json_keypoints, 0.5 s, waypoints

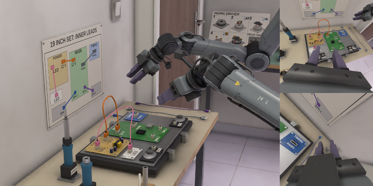R 677 -255 177, 70 3 -71, 59 -58 56, 25. L 437 141 241, 70 -40 -59, -49 -87 0, 43. Base. Camera 169 1344 645, 27 -91 -30, -96 -28 0
{"right": {"points": [592.6, -258.9, 262.7, 663.8, -242.5, 164.9, 690.2, -268.5, 190.0]}, "left": {"points": [353.1, 188.8, 311.7, 421.6, 113.7, 240.6, 452.6, 168.3, 240.5]}, "base": [0.0, 0.0, 0.000]}

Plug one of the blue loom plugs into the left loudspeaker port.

{"right": {"points": [626.1, -252.7, 227.5, 703.5, -231.8, 135.3, 718.3, -271.6, 149.7]}, "left": {"points": [349.7, 108.5, 279.5, 428.2, 43.0, 209.2, 451.7, 101.3, 209.2]}, "base": [0.1, -0.1, 0.000]}
